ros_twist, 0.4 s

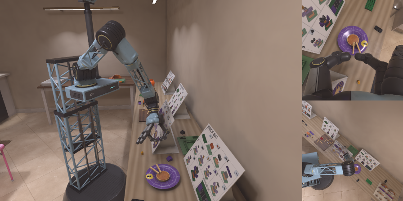R 689 -21 182, 42 -42 -80, -61 -79 10, 10, tips 0 -17 157, 30 122 159, 0 16 160, -30 124 157. Base. Camera 1153 -839 792, -50 80 -34, 85 53 -2

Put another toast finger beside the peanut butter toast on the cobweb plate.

twist: {linear: {x: -0.049, y: 0.098, z: 0.208}, angular: {x: 0.04, y: -0.03, z: 0.06}}
gripper: {position: 0.010}
thumb: {thumb_x: 0.000, thumb_y: 0.000, thumb_z: 0.000}
index: {index_x: 0.000, index_y: 0.000, index_z: 0.000}
middle: {middle_x: 0.000, middle_y: 0.000, middle_z: 0.000}
ring: {ring_x: 0.000, ring_y: 0.000, ring_z: 0.000}
cmd_vel: {linear: {x: 0.000, y: 0.000}, angular: {z: 0.000}}
